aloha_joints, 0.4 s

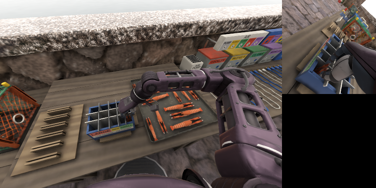R joints 88 32 -92 124 97 -51 -17, 332 53 119, 0 3 -100, -26 97 2, 10, tips 12 22 105, 13 53 106, 6 37 59, -8 34 53, -18 33 48. Torso joints 633. Base. Head -1 50. Camera 128 -4 518, 64 -2 -77, -3 -100 0
[1.542, 0.563, -1.605, 2.161, 1.697, -0.894, -0.296, 0.13, 0.012, 0.022, 0.105, 0.013, 0.053, 0.106, 0.006, 0.037, 0.059, -0.008, 0.034, 0.053, -0.018, 0.033, 0.048, 0.633, 0.000, 0.000, 0.000, -0.026, 0.872]

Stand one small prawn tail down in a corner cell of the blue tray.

[1.543, 0.561, -1.605, 2.160, 1.697, -0.895, -0.295, 0.12, 0.012, 0.021, 0.105, 0.013, 0.052, 0.106, 0.006, 0.037, 0.060, -0.009, 0.034, 0.053, -0.018, 0.033, 0.048, 0.633, 0.000, 0.000, 0.000, -0.026, 0.872]
